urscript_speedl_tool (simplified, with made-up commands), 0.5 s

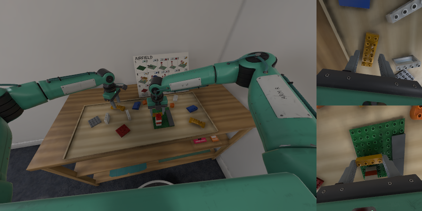R -5 518 424, 0 100 0, 99 0 16, 62. L -284 516 503, 0 100 -1, -24 -1 -97, 45. Base. Camera 571, 0 73 69, 100 0 0

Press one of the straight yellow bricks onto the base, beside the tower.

right: speedl(in_tool([-0.024, -0.003, 0.017, 0.00, 0.00, -0.02]), a=5)
right: rq_move(136)
left: speedl(in_tool([0.000, 0.000, 0.000, 0.00, 0.00, 0.00]), a=5)
left: rq_move(150)
set_base([0.000, 0.000, 0.000])
